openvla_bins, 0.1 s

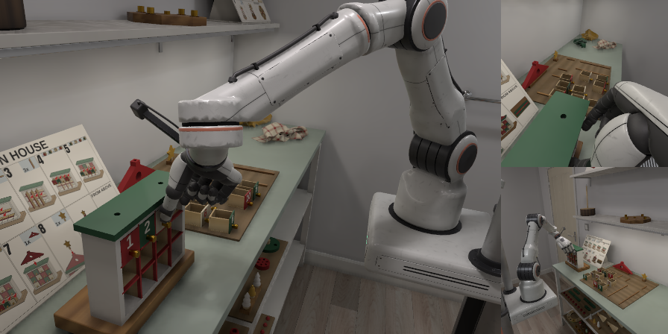R -146 77 766, -46 75 47, 34 -34 88, 32, tips 21 29 176, 21 104 178, 9 62 105, -14 57 94, -31 55 84. Base. Camera 1427, 7 -92 -38

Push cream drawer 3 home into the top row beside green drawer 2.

128 128 128 128 128 128 62 128 128 128 128 128 128 128 128 128 128 128 128 128 128 128 128 128 128
